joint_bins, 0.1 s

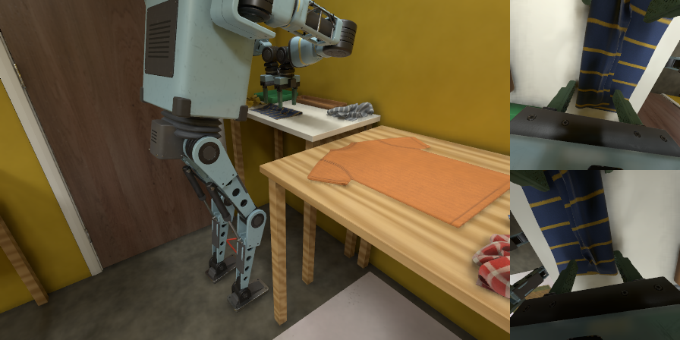R joints 86 10 -96 93 70 -82 2, 401 17 847, 0 0 -100, 99 -12 0, 67. L joints 109 28 -124 105 84 -58 -19, 419 137 847, -1 0 -100, -99 12 1, 69. Torso joints 481. Base. Camera -471 -869 1127, 54 72 -44, 78 -62 -6

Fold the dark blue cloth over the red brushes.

128 128 128 128 128 128 128 148 128 128 128 128 128 128 128 153 128 128 128 128
